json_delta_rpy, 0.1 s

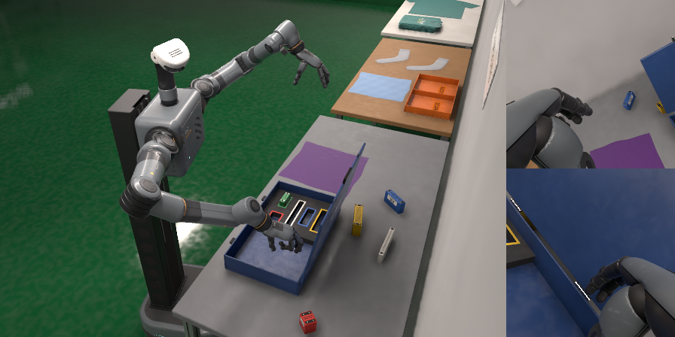R 524 -291 148, 9 2 -100, 99 12 10, 61, tips 17 8 124, 27 86 125, 6 86 125, -13 40 67. L 539 277 502, 0 0 -100, -100 0 0, 96, tips 17 13 122, 29 -106 123, 6 -107 125, -18 -107 121. Base. Camera 647 -1326 1237, -17 79 -59, 98 20 -2

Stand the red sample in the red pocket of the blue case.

{"right": {"position": {"x": -1.7, "y": -23.2, "z": -0.4}, "rotation": {"roll": -0.1, "pitch": -0.1, "yaw": 1.4}}}
